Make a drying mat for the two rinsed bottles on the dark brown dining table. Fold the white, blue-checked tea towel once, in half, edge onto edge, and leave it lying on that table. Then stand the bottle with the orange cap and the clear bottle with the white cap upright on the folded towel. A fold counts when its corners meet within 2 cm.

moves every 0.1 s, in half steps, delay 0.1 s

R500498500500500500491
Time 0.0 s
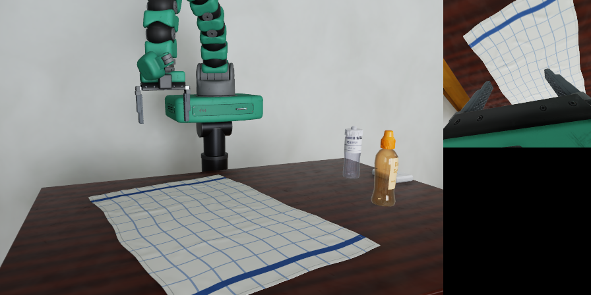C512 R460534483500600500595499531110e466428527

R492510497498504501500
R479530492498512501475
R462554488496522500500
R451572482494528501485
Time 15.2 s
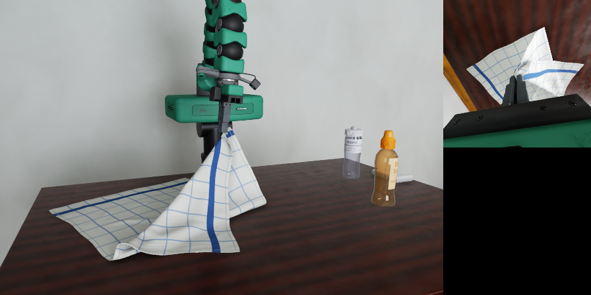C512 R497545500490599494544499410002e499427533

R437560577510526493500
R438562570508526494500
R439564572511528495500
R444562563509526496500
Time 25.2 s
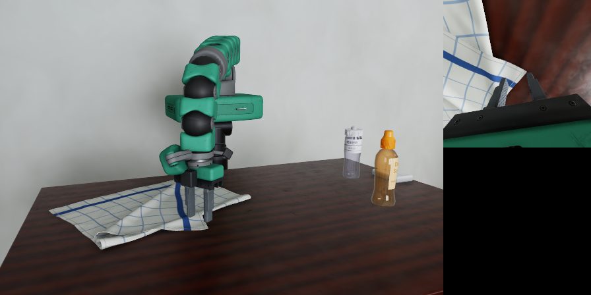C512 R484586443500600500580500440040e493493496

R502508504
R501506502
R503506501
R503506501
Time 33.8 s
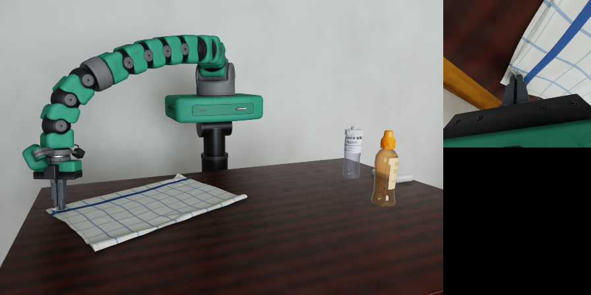C512 R389591474499599488600500493002e425494519

hold
R500496500500500500537
hold
R498496501
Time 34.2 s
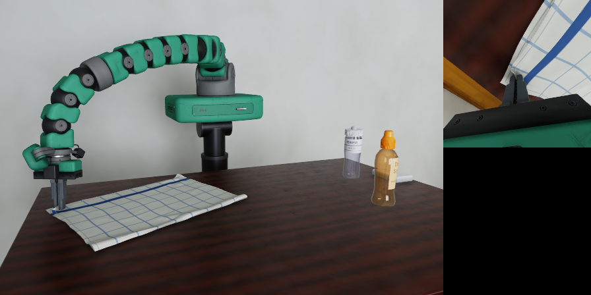C512 R389591474499599488600500493002e425493519

R494496502
R484496503
R470498502
R462498503
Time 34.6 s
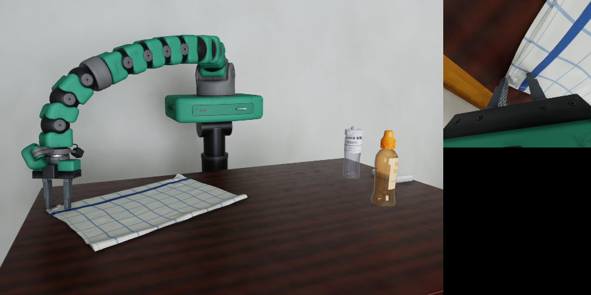C512 R387591475499599488600500493039e424494519

R461500506
R461496501
R467496503500498500496e470510511
R483484501e478482505
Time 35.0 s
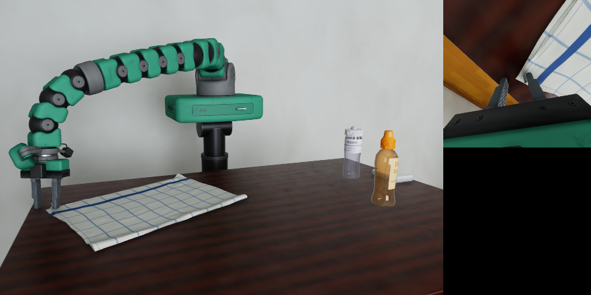C512 R379590475499599489600500493039e419500521

R504468500498500501490
R536466498
R558474499
R572490495
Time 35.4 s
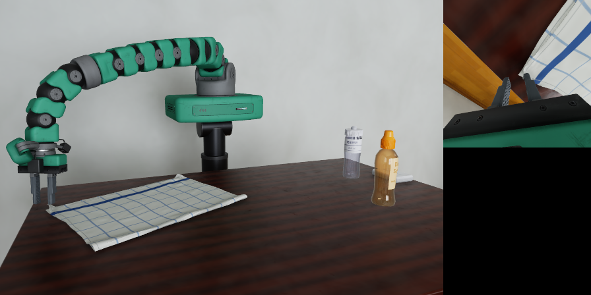C512 R380586475499599488600500493029e418492521

R572504495
R546508500
hold
R499496498
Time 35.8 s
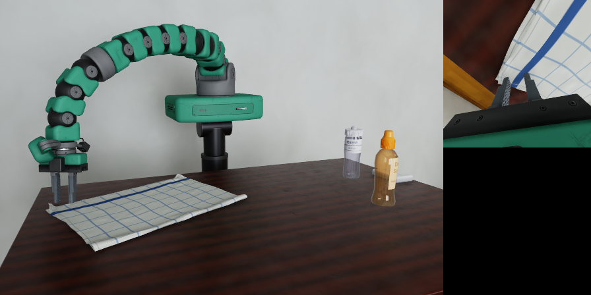C512 R393587474499599488600500494029e425485519

hold
hold
hold
R498496501
hold
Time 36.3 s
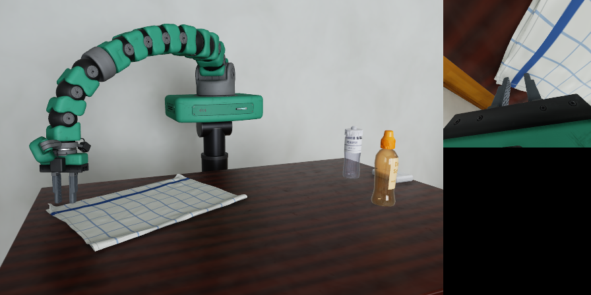C512 R393586474499599488600500494029e425485519

hold
R498498501
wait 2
R486506504
R472516505
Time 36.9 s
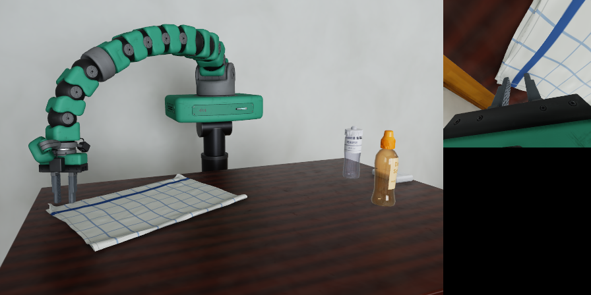C512 R393586474499599488600500494029e425485519

R470520506
R482516503
R487510501
R492506501
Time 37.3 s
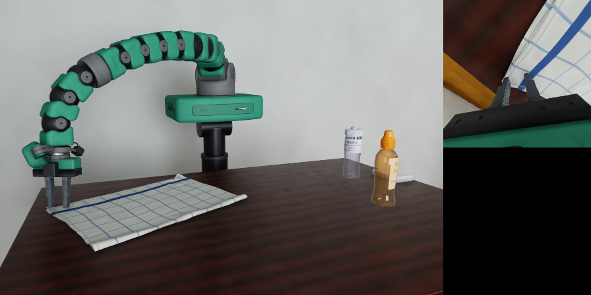C512 R388590475499599488600500494029e422491519

R496502502
R499500503500500500490
R501500502500500500490
R503500501500500500490
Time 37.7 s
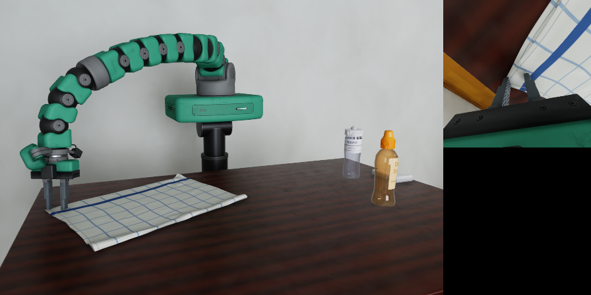C512 R387591475499599488600500494029e422492520

R503500501500500500490
R502500499500500500510
hold
R500500500
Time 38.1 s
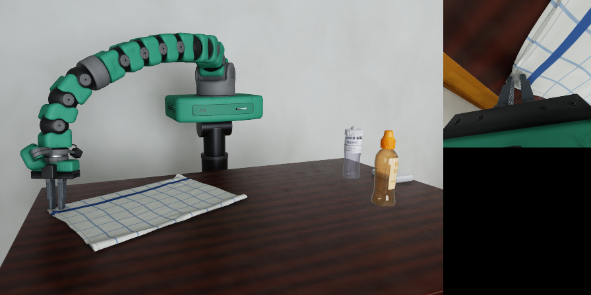C512 R387591475499599488600501494009e422492519

hold
R501498502
R503488503
R509476501
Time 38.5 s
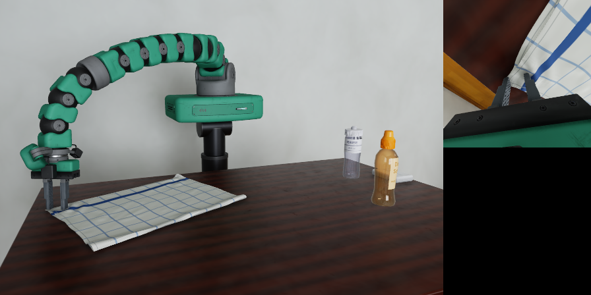C512 R387591475499599488600500494029e422492519

R525468498
R536472498
R528484499
R511492500
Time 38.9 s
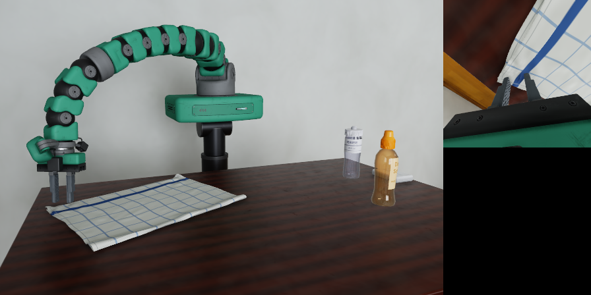C512 R392586475499599488600500494029e424485519

hold
R498496501
R499494503500502500500
R506478508500510500500
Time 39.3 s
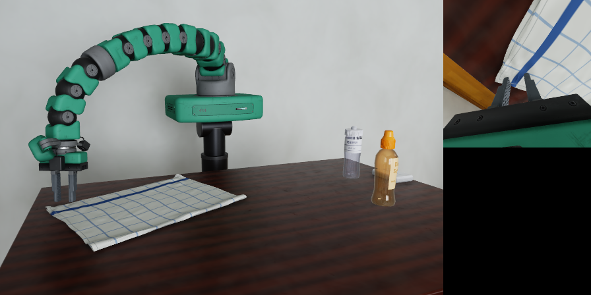C512 R393586475499599488600500493029e425484519

R516458517501520497500
R527444528501530497500
R539444540503536497500
R550452546503538497500
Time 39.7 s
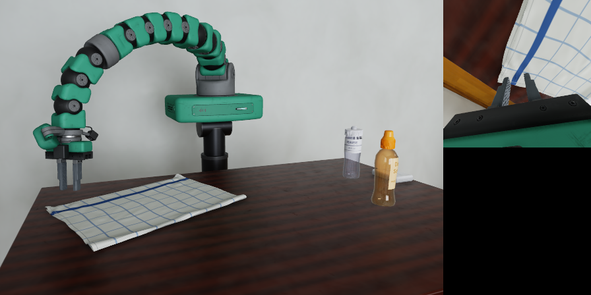C512 R397577479498599488597499477029e427475521

R555466553503540497500
R564480560505540496500
R566490563505540496500
R570498568505540496500
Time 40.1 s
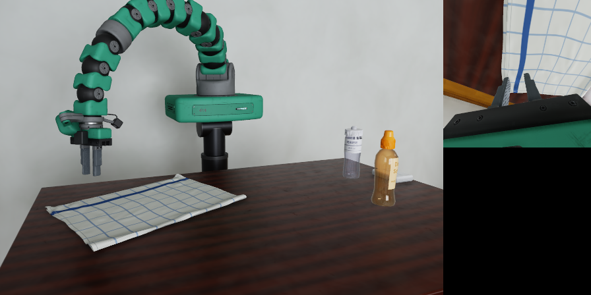C512 R409571489497600491587498451029e430461529

R571502570503540497500
R573502569503540497500
R570502568504540494500e531472506
R574502571504540494500
